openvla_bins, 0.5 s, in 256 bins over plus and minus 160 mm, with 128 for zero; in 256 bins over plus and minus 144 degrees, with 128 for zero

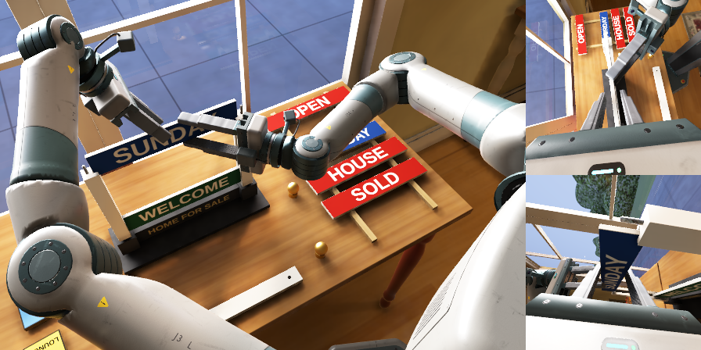R -154 -92 869, -95 -23 20, 2 61 79, 57. L -205 -92 835, 40 38 83, 48 69 -54, 34. Base. Camera 951, -2 -61 -79

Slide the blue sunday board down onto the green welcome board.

128 128 127 128 128 128 94 128 134 135 128 128 128 68 128 128 128
